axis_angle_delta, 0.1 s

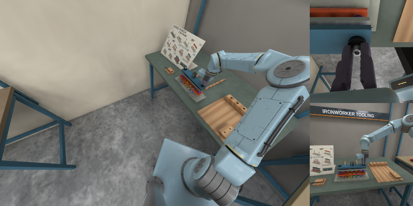R 622 62 149, -1 0 -100, -47 -88 1, 13. Camera 6 210 700, 51 20 -84, 36 -93 0

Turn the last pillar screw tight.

position: -0.2 0.1 0.0; rotation: -0.01 -0.01 -1.00 19.4; gripper: 0.0
